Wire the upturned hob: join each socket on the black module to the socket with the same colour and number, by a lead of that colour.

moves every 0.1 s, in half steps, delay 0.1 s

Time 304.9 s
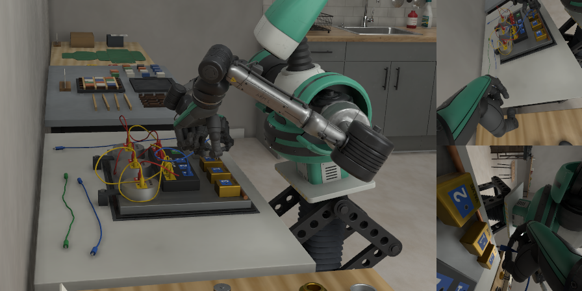C517 R510641699520562424597496523000t517535606i519556608m506545564r490543557l478542552e513600800 L502606571519597487553479418012t517472606i517434608m506457574r490459566l479461560e576592555

R501516498494500495500l501500499
R500532496488500489500
R500534496488500487500
R499528497493502492500t501506497i501494497
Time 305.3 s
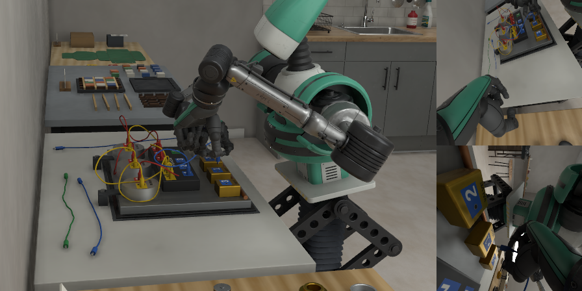C517 R510645698524556420597491523001t517535606i518556608m506545563r490543556l478542551e512603800 L502606571518597487553479418012t517472606i517434608m506457574r490459566l479461560e576592555

R501522498
R500516500
R502510501
R500506500
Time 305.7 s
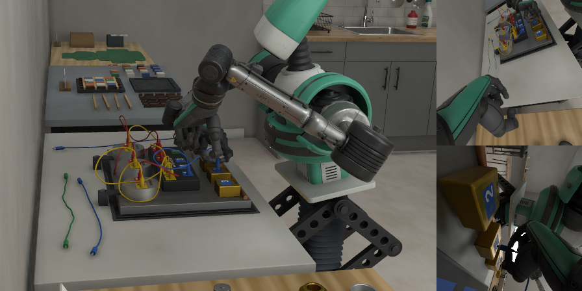C517 R510649698524554420597490522000t517535606i519556608m506545563r490543556l478542551e512604799 L502606571518597487553479418012t517472606i517434608m506457574r490459566l479461560e576592555

R500504500
Rt501507497
Ri502493496
Rt501508496i502492495
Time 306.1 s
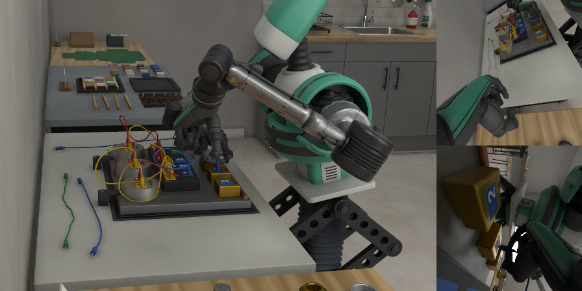C517 R510649698524554420597490522000t517535606i519556608m506545563r490543556l478542551e512604799 L502606571518597487553479418012t517472606i517434608m506457574r490459566l479461560e576592555

R500502500t501511495i502489494
R499506502502500496500t503519489i503482488m500500501r500500501l500499501
R499512502505498494500t504527481i505476480
R499516502508498493500r499500500
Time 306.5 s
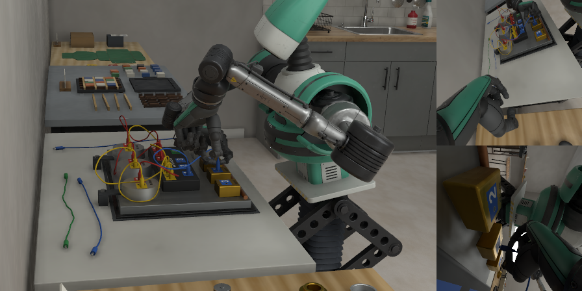C517 R510650698526555421597488523000t516536606i518557608m506545563r490543557l478541552e512605799 L502606571518597487553479418012t517472606i517434608m506457574r490459566l479461560e576592555

R499520502508500493500i506475479l500501500
R499520502507500490500t506526481m500500499l500501499
R500520500509500491500
R502520501
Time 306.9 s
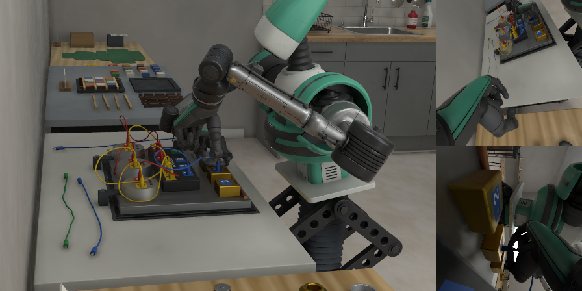C517 R510652698529558424596481522000t513538605i518558609m506545563r489543556l478542551e509606797 L502606571518597487553479418012t517472606i517434608m506457574r490459566l479461560e576592555

hold
hold
hold
R502520501
hold
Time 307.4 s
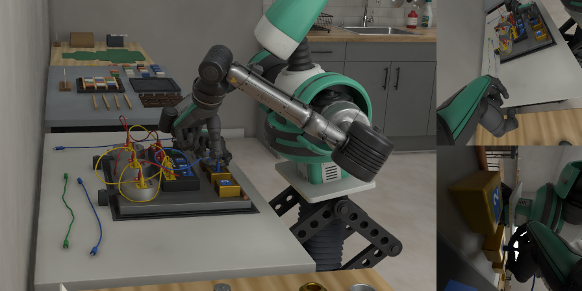C517 R510653698529558424596481522000t512538604i518558609m506545563r489543556l478542551e509607797 L502606571518597487553479418012t517472606i517434608m506457574r490459566l479461560e576592555

R503508499
R501494498t508519489i505478485
R501494498t502507497i501492496
R500496500t499500499i500501500
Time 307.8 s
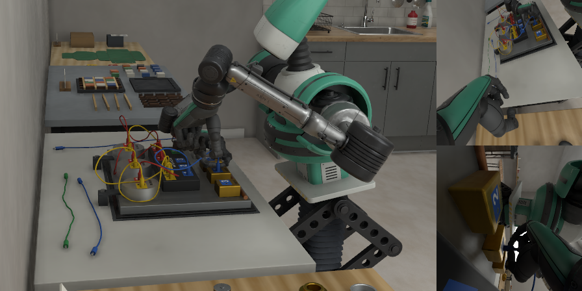C517 R510652698529559425596480522000t513538605i518558609m506545563r489543556l478542551e509607797 L502606571519597487553479418012t517472606i517434608m506457574r490459566l479461560e576592555

Rt498499499i500502500
Rt499498499i500503500
R501498498t499498499i499502499
Rt500494500i499506499m500500502r500499501l500499501
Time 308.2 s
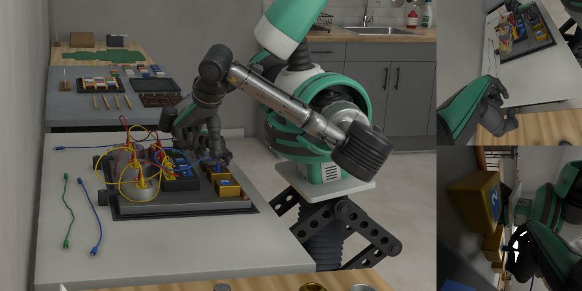C517 R510652698529559424596480522002t512536604i518561609m506545563r489543556l478542551e509607797 L502606571518597487553479418012t517472606i517434608m506457574r490459566l479461560e576592555

Rt503493502i499506499m500499506r500499504l500500503
Rt505494502i500504500l500499504
Ri500501500m500500506r500499507l502497504
R501498503t503499501m500500506l501498505
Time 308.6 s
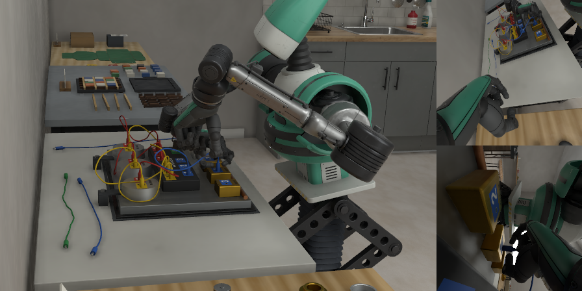C517 R510652698529559424596480522011t516529606i518566608m506544569r490541561l478540555e509607797 L502606571518597487553479418012t517472606i517434608m506457574r490459566l479461560e576592555

R497492510r500499505l501500503
R495482518m500500503r500500502l500500503
R494466533r500500502
R491450545502502501500m500500501
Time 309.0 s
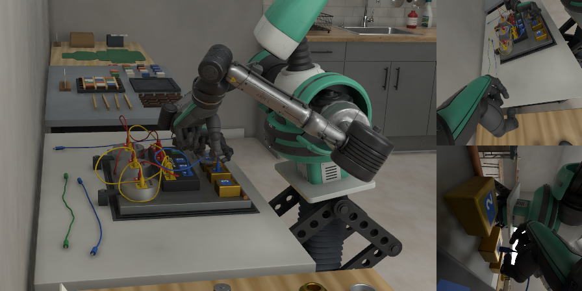C517 R509648702529559424596480522011t517528607i517566608m506544574r490540565l478539559e512604799 L502606571519597487553479418012t517472606i517434608m506457574r490459566l479461560e576592555

R492434543507514504500
R492424529513528505500
R482422500519540503500
R468428466522548500500
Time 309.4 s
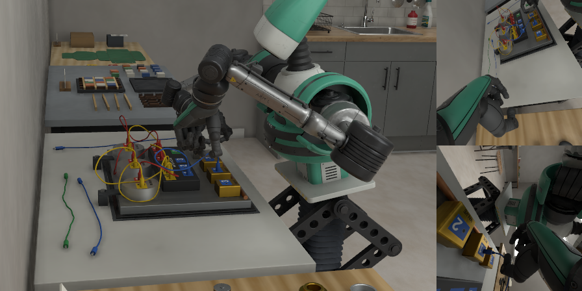C517 R506633708513566427598482502011t517528607i517566608m506544574r490540566l478539559e523594805 L502606571518597487553479418012t517472606i517434608m506457574r490459566l479461560e576592555

R453440438526554497500
R441452423529556497500
R432464414529560492500
R427472409526562489500e409518449
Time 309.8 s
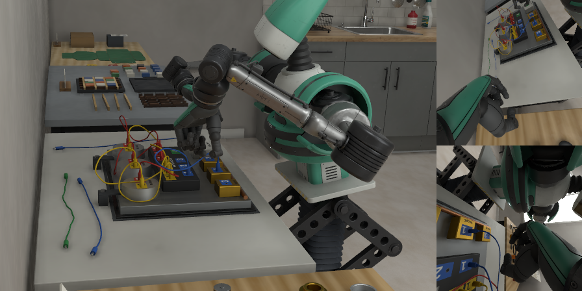C517 R493624693488581443590485459011t517528607i517566608m506544574r490540566l478539559e513597800 L502606571519597487553479418012t517472606i517434608m506457574r490459566l479461560e576592555

R426480407525564486500e406506439
R427484405524564483500
R425490404522564480500
R425496404520562479500
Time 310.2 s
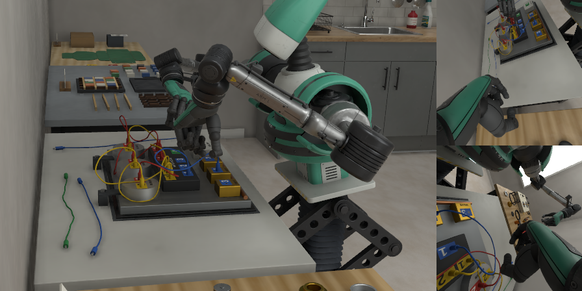C517 R477621674478592469560487421011t517528607i517566608m506544574r490540566l478539559e493597785 L502606571518597487553479418012t517472606i517434608m506457574r490459566l479461560e576592555

R425500406517562475500
R424504407514564473500e441472405
R424510407510566471500e452470404
R424514407508566471500
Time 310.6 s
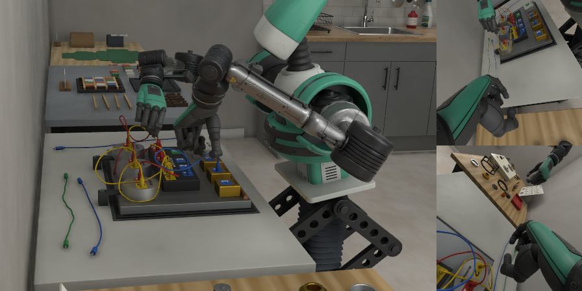C517 R461622655488599488515490402011t517528607i517566608m506544574r490540566l478539559e480592765 L502606571519597487553479418012t517472606i517434608m506457574r490459566l479461560e576592555

R424518407504564471500
R425524410500564469500
R424530412496566469500
R425536413492566471500e491500412
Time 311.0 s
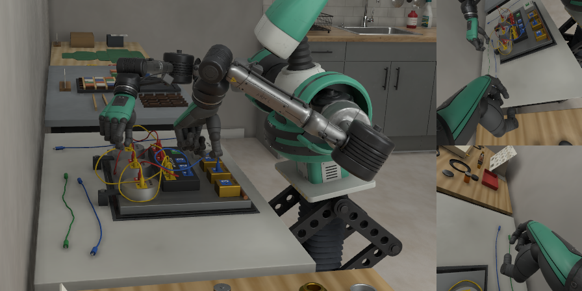C517 R446626636507599491467494406011t517528607i517566608m506544574r490540566l478539559e474591744 L502606571519597487553479418012t517472606i517434608m506457574r490459566l479461560e576592555

R428544416488566471500
R431552420484566474500
R437566425481566475500
R443576431478566478500
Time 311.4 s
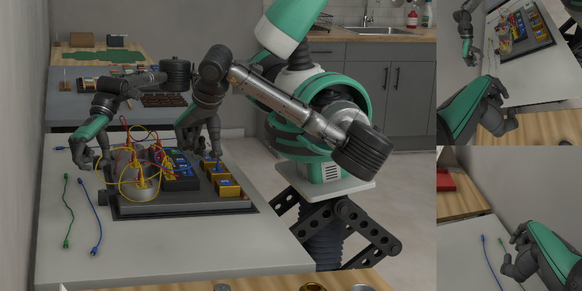C517 R432636619520594474426497433011t517528607i517566608m506544574r490540566l478539559e474594726 L502606571518597487553479418012t517472606i517434608m506457574r490459566l479461560e576592555

R451592442476566481500
R459602452476562486500e515544445
R472602468482546491500e516544454
R483594480488530496500e516544463
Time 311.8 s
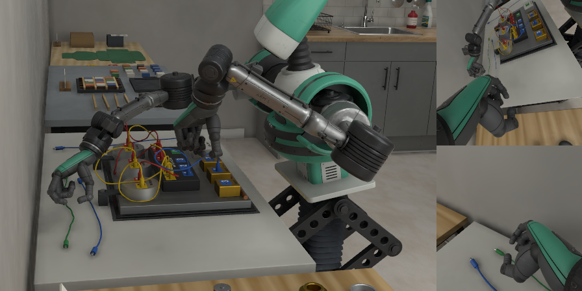C517 R424655607515586452405500469011t517528607i517566608m506544574r490540566l478539559e477603714 L502606571519597487553479418012t517472606i517434608m506457574r490459566l479461560e576592555

R494572490494516499500
R499548497
R500522500
hold
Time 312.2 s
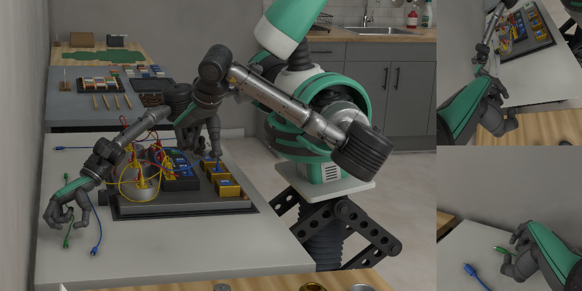C517 R423666606513585448403500476011t517528607i517566608m506544574r490540566l478539559e480609711 L502606571518597487553479418012t517472606i517434608m506457574r490459566l479461560e576592555

R500502500
hold
hold
R502502496500502500500
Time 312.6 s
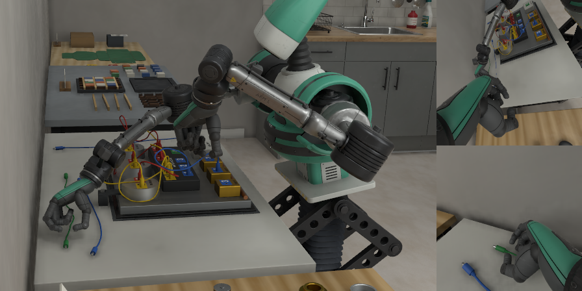C517 R422666606512585449403500476011t517528607i517566608m506544574r490540566l478539559e480609711 L502606571518597487553479418012t517472606i517434608m506457574r490459566l479461560e576592555

R501504494
R500506491500504500500
R500506491
R500506491501504498500e509512487
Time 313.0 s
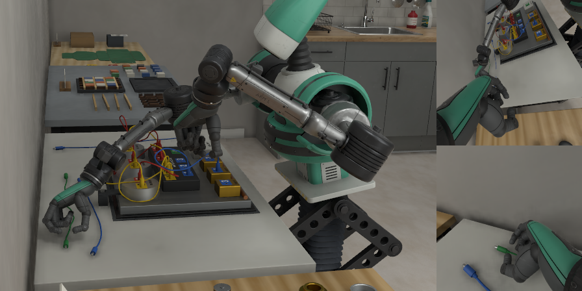C517 R423667604511585448402500478011t517528607i517566608m506544574r490540566l478539559e481609708 L502606571519597487553479418012t517472606i517434608m506457574r490459566l479461560e576592555

R500506491501504498500e510514485
R500506491500504500500e510510485
R500504491500504500500
R502508496
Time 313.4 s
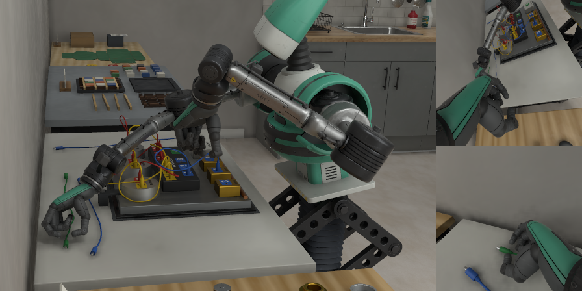C517 R423669602511585448402501481011t517528607i517566608m506544574r490540566l478539559e483612705 L502606571518597487553479418012t517472606i517434608m506457574r490459566l479461560e576592555

R500510500
R500510500
R500510500
R500510500
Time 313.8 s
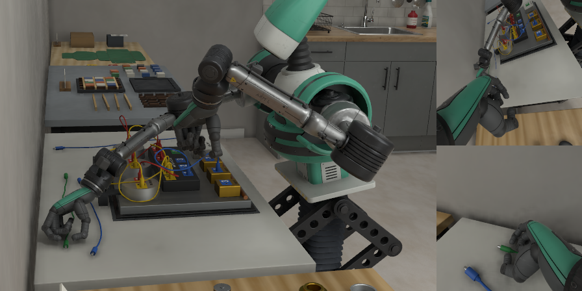C517 R423671602510585448402501481011t517528607i517566608m506544574r490540566l478539559e484613704 L502606571519597487553479418012t517472606i517434608m506457574r490459566l479461560e576592555

R500510500
R500510500
R500512500
R500500500
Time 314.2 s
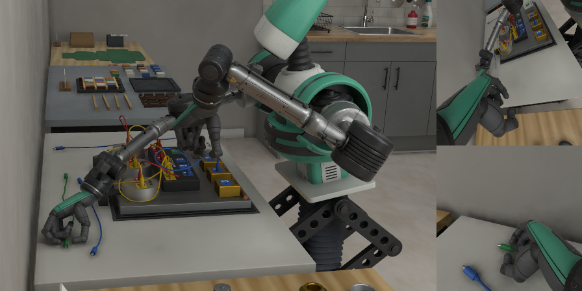C517 R422673602510585448402501481011t517528606i518566608m506544574r490540566l478539559e484614703 L502606571518597487553479418012t517472606i517434608m506457574r490459566l479461560e576592555

hold
R500498500t500499500
hold
hold
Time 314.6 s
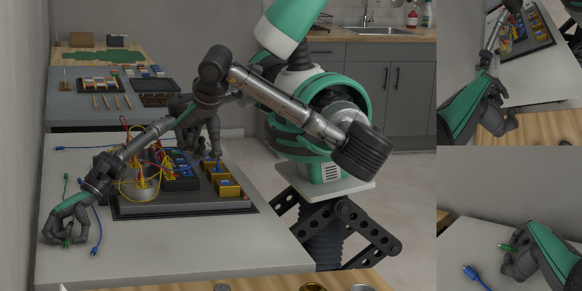C517 R423673602510585448402501481011t517528606i517566608m506544574r490540566l478539559e484614704 L502606571519597487553479418012t517472606i517434608m506457574r490459566l479461560e576592555

hold
R500500500
R500502500t500503500i500497500
Rt500505500i500495500
hold
Ri501495500
Ri501495500
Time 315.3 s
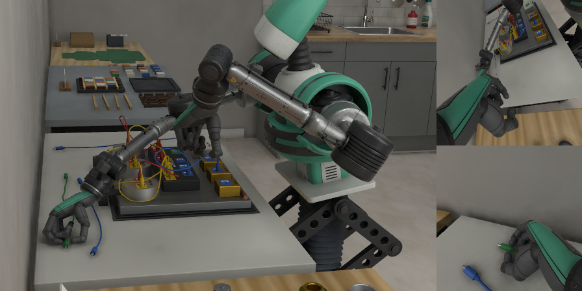C517 R423673602510585448402501481005t517532606i518562608m506544574r490540566l478539559e484614703 L502606571518597487553479418012t517472606i517434608m506457574r490459566l479461560e576592555

Rt500501500i501495500
Rt500502500i500495500
Ri500500499
Rt500502499i500496498m500500499r500500499
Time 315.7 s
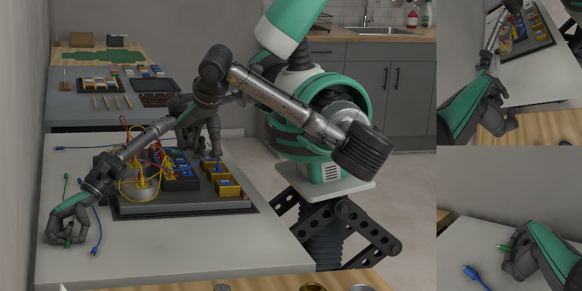C517 R423673602510585448402501481002t518533606i518557609m506544574r490540566l478539559e484614703 L502606571518597487553479418012t517472606i517434608m506457574r490459566l479461560e576592555

Rt500506497i501493496m500500497r500500497l501501498
Rt501507496i502492496
Rt500504498i501495498m500500497r500500497l501501497
Rt500503499i500496499m500500497r500500497
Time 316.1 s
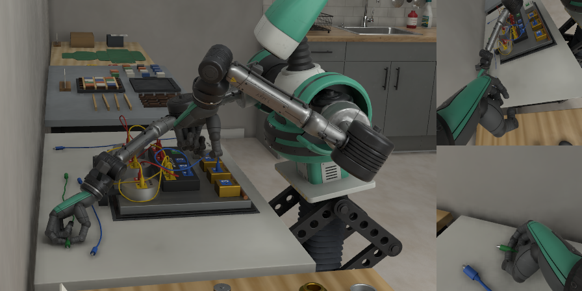C517 R423673602510585448402501481000t518534606i519556607m506544571r490541564l479540557e484614703 L502606571519597487553479418012t517472606i517434608m506457574r490459566l479461560e576592555

Rm500500497l500500498
Rm500500497r500500497l500500498
R500498500i501496498m500500497l500500498
R500484500m500500497r500501497l500501498
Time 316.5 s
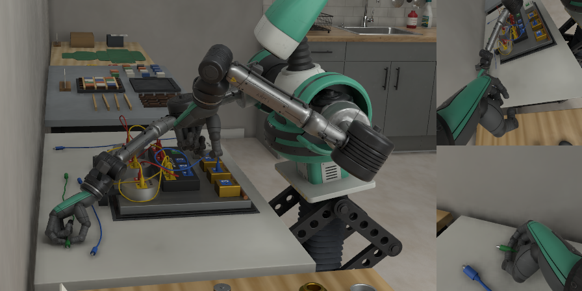C517 R423673602510585448402501481001t518534606i519556608m507544568r490540561l478540555e484614703 L502606571518597487553479418012t517472606i517434608m506457574r490459566l479461560e576592555

R502462501502496501500
R503428504509486505500
R506400505515474505500m500501499r500501498l501500499
R509388509524456510500m500501499
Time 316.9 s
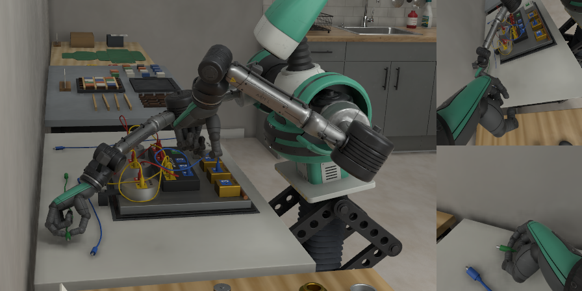C517 R423662603512587453403500475001t517534606i519556608m507544565r490541559l478541553e481607707 L502606571519597487553479418012t517472606i517434608m506457574r490459566l479461560e576592555

R515388510532440516500t501504498i501495497m500501498l500501499
R520390514534434522500t501505497i501494496r500501499l500501499
R526394520534432526500t501506497i501493496r500501499e497434496
R533400528529430531500t501507497m500500499l500500499e493434514
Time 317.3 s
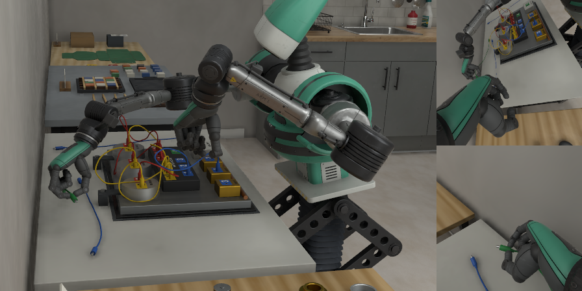C517 R426639606515597479422499437001t518534606i519556608m507545564r490542557l478542552e480594706 L502606571519597487553479418012t517472606i517434608m506457574r490459566l479461560e576592555

R540404536526430533500t501508496i502492495
R546412546522430536500
R552422551519432539500t501509496i502491495
R558432558511432539500
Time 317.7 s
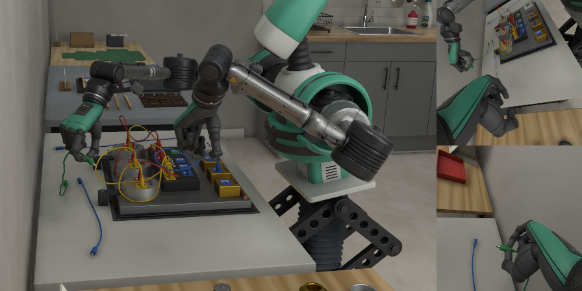C517 R434620615495600500464498407001t518534606i520556608m507545563r490543556l478542551e477585716 L502606571519597487553479418012t517472606i517434608m506457574r490459566l479461560e576592555

R566442565506432541500e483484595
R570454569502432541500e490494605
R573462573497432541500e496508606
R576472576492430538500e502526611
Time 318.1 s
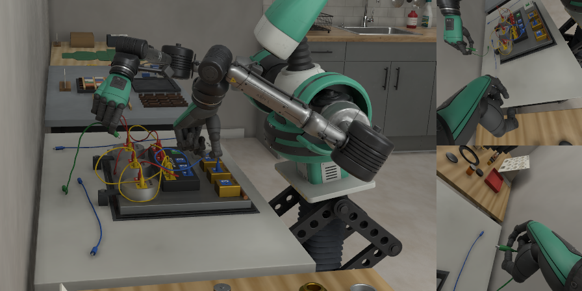C517 R447607628466594493514498401001t518534606i521556608m507545563r490543556l478542551e474583738 L502606571519597487553479418012t517472606i517434608m506457574r490459566l479461560e576592555

R576482579485430537500e510538613
R576492579480432535500e520550611
R576496579477434531500
R576508581473434527500
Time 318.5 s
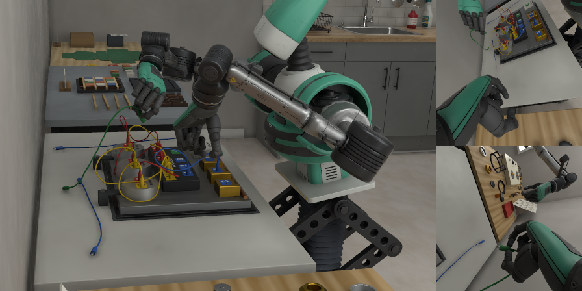C517 R463603644453579461562497421001t518534606i521556608m507545563r490543556l478542551e478593761 L502606571518597487553479418012t517472606i517434608m506457574r490459566l479461560e576592555

R572516579472436524500
R563526570478452516500
R554534557487472507500
R537536537495488502500e538516549
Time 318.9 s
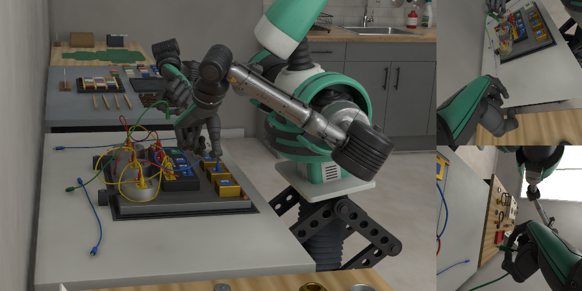C517 R478605658464563431588498452001t518534606i521556608m507545563r490543556l478542551e489604778 L502606571519597487553479418012t517472606i517434608m506457574r490459566l479461560e576592555

R518532518498496499500
R506520505t501508496i499492496r500501499
Rt501505498i499495498
R500502500t501504498i499496498
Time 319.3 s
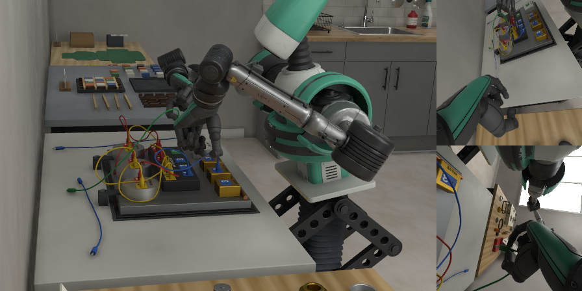C517 R482611662466561428589497455001t518534606i519555608m507545563r490543556l478542551e492606782 L502606571518597487553479418012t517472606i517434608m506457574r490459566l479461560e576592555

Rm500500501r500499501l501500501
hold
hold
hold
